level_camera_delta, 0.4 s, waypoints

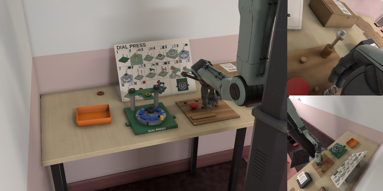R 308 765 1338, 0 100 0, 69 0 72, 28, tips 19 33 148, 31 80 150, 8 80 150, -13 48 79. Base. Camera 1588, -1 47 88, 100 1 0

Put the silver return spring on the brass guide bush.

R499504500500500500499t500500500i500499500m500500500r500500500 B500500500
